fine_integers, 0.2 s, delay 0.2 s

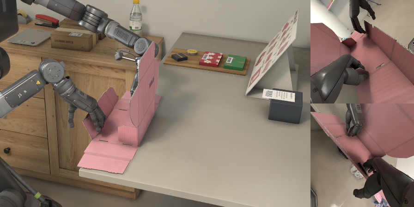R 415 -88 880, -4 -1 -100, 94 35 -4, 71, tips 15 4 124, 21 91 125, 4 89 125, -13 90 122, -28 92 108. L 536 116 857, 9 -1 -100, -8 100 -2, 0, tips 16 -41 124, 21 -54 124, 4 -53 125, -13 -52 121, -24 -50 109. Base. Camera 997 -1363 1680, -23 86 -46, 96 28 4
41496,-8843,87952,-17799,-25556,544,7088,1486,420,12417,2099,9069,12516,399,8948,12511,-1262,9010,12171,-2799,9158,10841,53597,11592,85734,-1185,30487,-221,0,1576,-4082,12430,2122,-5355,12443,429,-5254,12541,-1269,-5220,12082,-2449,-5033,10920,0,0,0

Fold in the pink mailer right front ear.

40988,-8387,87510,-17985,-25353,626,7062,1487,403,12416,2156,8953,12562,407,9008,12484,-1264,8993,12171,-2794,9165,10870,53512,11976,83667,-1252,30722,-41,0,1716,-5735,11806,1987,-4582,12212,479,-4641,12303,-1254,-5118,12043,-2798,-5014,10924,1,4,1
